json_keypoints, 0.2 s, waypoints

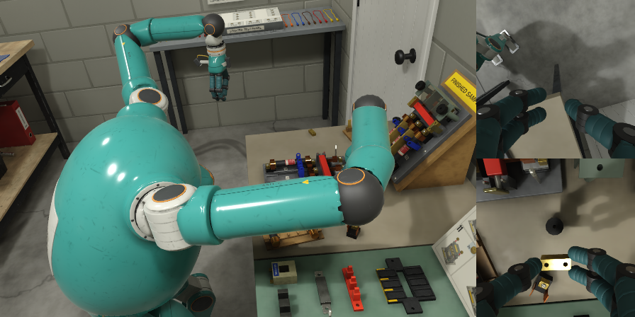R 544 -136 83, 0 0 -100, 94 -34 0, 27, tips 0 -23 145, 12 21 146, -12 21 147. L 333 396 170, -1 0 -100, 61 79 -1, 19, tips 0 18 145, 12 -18 147, -12 -17 147. Base. Camera 82 -790 772, 18 79 -59, 95 -30 -11
{"right": {"points": [544.3, -136.6, 202.7, 522.2, -128.6, 82.7, 566.1, -144.2, 82.6], "thumb": [0.0, -22.8, 145.1], "index": [11.5, 21.0, 146.2], "middle": [-11.5, 21.0, 146.7]}, "left": {"points": [334.0, 396.1, 290.4, 344.5, 411.4, 170.2, 321.0, 380.8, 170.5], "thumb": [0.0, 18.2, 145.2], "index": [11.5, -17.7, 146.8], "middle": [-11.5, -17.2, 146.6]}, "base": [0.0, 0.0, 0.000]}

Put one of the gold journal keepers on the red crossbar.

{"right": {"points": [520.3, -45.6, 216.7, 504.1, -39.5, 96.8, 534.9, -48.6, 96.5], "thumb": [0.0, -18.5, 143.4], "index": [11.5, 18.2, 145.5], "middle": [-11.5, 16.6, 145.7]}, "left": {"points": [334.1, 396.3, 290.2, 344.4, 411.6, 170.1, 321.2, 380.8, 170.4], "thumb": [0.0, 17.7, 144.8], "index": [11.5, -17.0, 146.5], "middle": [-11.5, -17.5, 146.7]}, "base": [0.2, 0.2, 0.000]}
